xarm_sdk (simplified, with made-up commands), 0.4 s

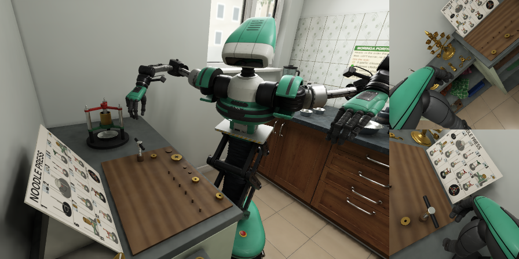R 408 -382 219, 0 -1 -100, 97 24 0, 41, tips 15 19 125, 24 75 125, 6 75 125, -10 40 66, -22 39 60. L 322 411 321, 1 0 -100, -87 50 -1, 96, tips 15 12 123, 21 -106 124, 4 -106 125, -13 -107 122, -28 -104 102. Base. Camera 1003 339 539, -77 -51 -39, -57 82 5
right.set_servo_cartesian([408.4, -382.4, 218.9, 179.9, 0.4, 104.1])
right.set_gripper_position(367)
right.move_thumb(14.8, 18.6, 124.5)
right.move_index(23.8, 75.3, 125.4)
right.move_middle(6.1, 75.0, 125.4)
right.move_ring(-9.9, 39.9, 66.1)
right.move_little(-21.6, 39.0, 59.8)
left.set_servo_cartesian([321.6, 411.4, 321.4, -179.6, 0.2, -119.9])
left.set_gripper_position(850)
left.move_thumb(15.1, 12.0, 123.1)
left.move_index(21.1, -105.7, 124.2)
left.move_middle(4.0, -106.2, 125.3)
left.move_ring(-12.5, -106.9, 121.5)
left.move_little(-28.1, -104.4, 102.2)
base.move(0.0, 0.0, 0.0)

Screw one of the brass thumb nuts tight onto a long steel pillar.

right.set_servo_cartesian([418.3, -279.8, 187.2, 180.0, 0.3, 105.4])
right.set_gripper_position(372)
right.move_thumb(14.5, 18.3, 124.8)
right.move_index(23.7, 75.4, 125.7)
right.move_middle(6.0, 75.2, 125.4)
right.move_ring(-9.9, 39.9, 66.2)
right.move_little(-21.0, 39.2, 59.6)
left.set_servo_cartesian([321.9, 411.5, 321.3, -179.6, 0.2, -119.9])
